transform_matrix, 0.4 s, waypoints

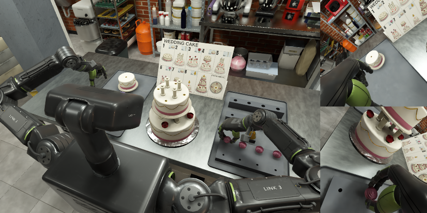R 451 -277 60, 1 -1 -100, 33 94 -1, 24, tips 15 27 124, 23 66 125, 6 66 125, -10 41 57, -21 40 52. L 439 353 245, -1 0 -100, -100 0 1, 57, tips 15 2 124, 15 -96 126, 6 -44 74, -10 -40 66, -22 -39 59. Base. Camera -148 -251 826, 64 32 -70, 38 -92 -7
right matrix: -0.943 0.333 0.006 0.451 0.333 0.943 -0.010 -0.277 -0.009 -0.007 -1.000 0.060; gripper: 0.024; thumb: 0.015 0.027 0.124; index: 0.023 0.066 0.125; middle: 0.006 0.066 0.125; ring: -0.010 0.041 0.057; little: -0.021 0.040 0.052
left matrix: 0.004 -1.000 -0.008 0.439 -1.000 -0.004 -0.005 0.353 0.005 0.008 -1.000 0.245; gripper: 0.057; thumb: 0.015 0.002 0.124; index: 0.015 -0.096 0.126; middle: 0.006 -0.044 0.074; ring: -0.010 -0.040 0.066; little: -0.022 -0.039 0.059
base: 0.000 0.000 0.000

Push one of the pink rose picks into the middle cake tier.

right matrix: -0.954 0.300 0.007 0.452 0.300 0.954 -0.009 -0.262 -0.010 -0.006 -1.000 0.143; gripper: 0.009; thumb: 0.015 0.039 0.122; index: 0.023 0.061 0.124; middle: 0.006 0.060 0.123; ring: -0.010 0.043 0.056; little: -0.021 0.041 0.051
left matrix: 0.004 -1.000 -0.008 0.438 -1.000 -0.004 -0.005 0.353 0.005 0.008 -1.000 0.245; thumb: 0.016 0.002 0.124; little: -0.021 -0.039 0.059
